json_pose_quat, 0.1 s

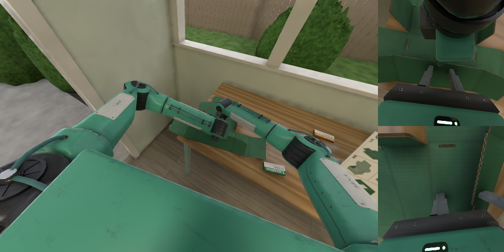R 651 21 15, 2 0 -100, -99 -17 -2, 0. L 569 20 51, 44 0 -90, -1 -100 0, 40. Base. Camera 121 26 684, 57 21 -79, 35 -94 0
{"right": {"position": [0.651, 0.021, 0.015], "rotation": [0.006, -0.763, 0.646, -0.006], "gripper": 0.000}, "left": {"position": [0.569, 0.020, 0.051], "rotation": [0.001, -0.974, 0.003, -0.225], "gripper": 0.040}, "base": [0.000, 0.000, 0.000]}

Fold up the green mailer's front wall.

{"right": {"position": [0.648, 0.021, 0.007], "rotation": [0.001, -0.764, 0.645, -0.001]}, "left": {"position": [0.575, 0.022, 0.044], "rotation": [0.001, -0.974, 0.002, -0.225], "gripper": 0.041}}
